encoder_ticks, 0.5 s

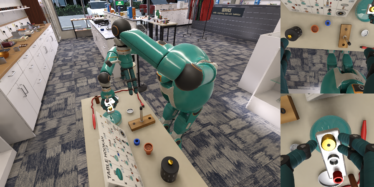R joints 109 36 -99 75 106 -70 67, 543 -58 195, 1 0 -100, 99 -17 1, 36, tips 0 -27 146, 12 26 147, -12 26 147. L joints 113 59 -57 88 -71 116 -29, 463 171 493, 0 0 -100, 0 -100 0, 126, tips 0 75 145, 12 -74 147, -12 -74 147. Torso joints 463. Base. Camera 614 698 818, -30 -76 -58, -92 40 -4
3286,2461,920,2905,3252,1252,2811,36,0,-27,146,12,26,147,-12,26,147,3332,2718,1401,3044,1237,3364,1717,126,0,75,145,12,-74,147,-12,-74,147,463,0,0,2048

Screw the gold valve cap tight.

3254,2463,972,2897,3211,1218,2061,36,0,-26,145,12,26,147,-12,26,147,3331,2717,1400,3043,1236,3363,1716,126,0,75,145,12,-74,147,-12,-74,147,463,0,0,2048
